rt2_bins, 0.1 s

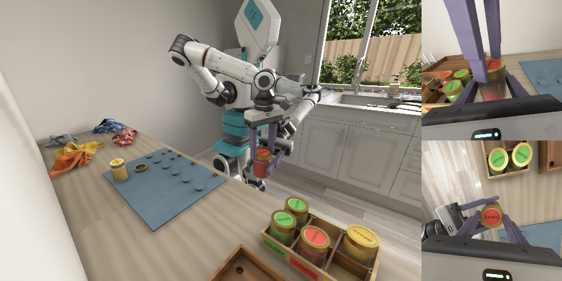R 380 -357 1074, 0 1 -100, -33 -94 -1, 67. L 384 -379 1021, 9 -96 -27, -100 -9 2, 69. Base. Camera 714 -909 1419, -68 61 -42, 69 72 -7

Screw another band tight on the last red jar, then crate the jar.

0 128 128 128 128 128 89 133 128 128 128 128 128 128 138 128 128 128
